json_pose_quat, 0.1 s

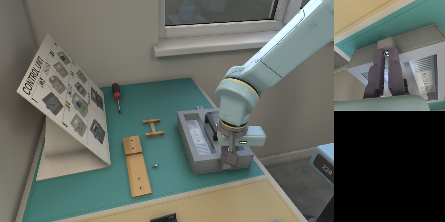R 484 -101 68, 0 0 -100, 97 -26 0, 7. Base. Camera 738 264 495, -21 -80 -57, -97 25 1
{"arm": {"position": [0.484, -0.101, 0.068], "rotation": [0.001, -0.793, -0.609, -0.001], "gripper": 0.007}, "base": [0.000, 0.000, 0.000]}

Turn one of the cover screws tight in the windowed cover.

{"arm": {"position": [0.483, -0.102, 0.067], "rotation": [0.002, -0.895, -0.446, 0.002], "gripper": 0.000}}
